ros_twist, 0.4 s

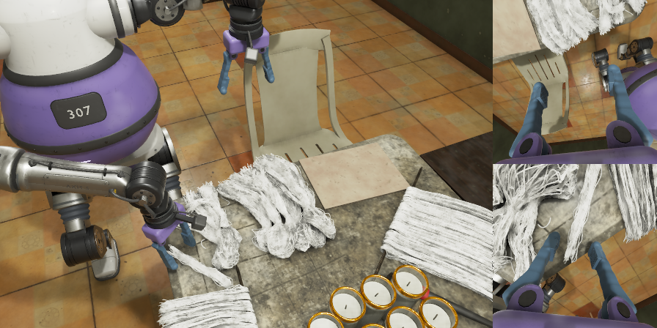R 525 130 754, 16 12 -98, 61 -80 0, 50. L 316 375 1006, 0 0 -100, 0 -100 0, 100. Camera 976 111 1500, -63 25 -73, 37 93 0

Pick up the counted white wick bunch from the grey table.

right_twist: {linear: {x: 0.005, y: 0.004, z: -0.036}, angular: {x: 0.00, y: 0.00, z: 0.00}}
right_gripper: {position: 0.050}
left_twist: {linear: {x: 0.000, y: 0.000, z: 0.000}, angular: {x: 0.00, y: 0.00, z: 0.00}}
left_gripper: {position: 0.100}
